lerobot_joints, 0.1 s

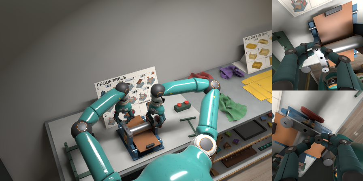R joints 141 80 -83 123 -60 93 48, 387 -176 162, 1 0 -100, -90 -44 -1, 14, tips 0 -15 145, 12 16 146, -12 16 146. L joints 138 37 -79 80 -67 97 -45, 491 -31 161, -1 0 -100, -49 -87 0, 15, tips 0 15 145, 12 -17 147, -12 -16 146. Torso joints 376. Base. Camera -371 443 1177, 65 -42 -63, -54 -84 0
{"right_j1.pos": 141.2, "right_j2.pos": 80.0, "right_j3.pos": -82.8, "right_j4.pos": 123.2, "right_j5.pos": -59.6, "right_j6.pos": 92.8, "right_j7.pos": 47.8, "right_grip.pos": 11, "right_thumb_x.pos": 0.0, "right_thumb_y.pos": -15.3, "right_thumb_z.pos": 144.6, "right_index_x.pos": 11.5, "right_index_y.pos": 15.9, "right_index_z.pos": 145.8, "right_middle_x.pos": -11.5, "right_middle_y.pos": 15.8, "right_middle_z.pos": 146.1, "left_j1.pos": 137.5, "left_j2.pos": 37.3, "left_j3.pos": -78.9, "left_j4.pos": 79.8, "left_j5.pos": -67.2, "left_j6.pos": 96.7, "left_j7.pos": -45.2, "left_grip.pos": 12, "left_thumb_x.pos": 0.0, "left_thumb_y.pos": 15.4, "left_thumb_z.pos": 144.6, "left_index_x.pos": 11.5, "left_index_y.pos": -16.8, "left_index_z.pos": 146.6, "left_middle_x.pos": -11.5, "left_middle_y.pos": -15.6, "left_middle_z.pos": 146.1, "t1.pos": 376.0, "forward.pos": 0.0, "left.pos": 0.0, "turn_left.pos": 0.0}

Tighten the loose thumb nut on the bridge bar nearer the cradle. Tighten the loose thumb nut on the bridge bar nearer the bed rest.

{"right_j1.pos": 144.6, "right_j2.pos": 80.4, "right_j3.pos": -86.8, "right_j4.pos": 123.3, "right_j5.pos": -58.8, "right_j6.pos": 91.5, "right_j7.pos": 76.2, "right_grip.pos": 0, "right_thumb_x.pos": 0.0, "right_thumb_y.pos": 1.2, "right_thumb_z.pos": 137.1, "right_index_x.pos": 11.5, "right_index_y.pos": 3.6, "right_index_z.pos": 140.9, "right_middle_x.pos": -11.5, "right_middle_y.pos": 1.9, "right_middle_z.pos": 141.1, "left_j1.pos": 135.4, "left_j2.pos": 36.9, "left_j3.pos": -75.2, "left_j4.pos": 80.2, "left_j5.pos": -69.9, "left_j6.pos": 98.7, "left_j7.pos": -73.4, "left_grip.pos": 0, "left_thumb_x.pos": 0.0, "left_thumb_y.pos": -1.6, "left_thumb_z.pos": 136.6, "left_index_x.pos": 11.5, "left_index_y.pos": -0.1, "left_index_z.pos": 139.7, "left_middle_x.pos": -11.5, "left_middle_y.pos": -1.0, "left_middle_z.pos": 140.9, "t1.pos": 375.8, "forward.pos": 0.1, "left.pos": 0.0, "turn_left.pos": 0.0}
